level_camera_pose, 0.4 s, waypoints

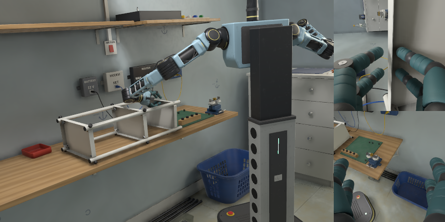R 702 105 2166, -86 46 23, 30 9 95, 112, tips 19 -66 131, 19 66 131, -19 66 131, -19 -66 131. L -85 364 1832, 68 30 67, -21 96 -21, 17, tips 19 17 131, 19 -16 131, -19 -16 131, -19 17 131. Base. Camera 1346, -2 23 97, 100 8 0
R675526792414546523530509595112t500500500i500500500m500500500r500500500 L479591708568530567479596479017t500500500i500500500m500500500r500500500 B500500500

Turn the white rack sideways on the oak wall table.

R670532795413544524529506596091t500512500i500488500m500488500r500512500 L476589705568530567479596479038t500510500i500489500m500488500r500510500
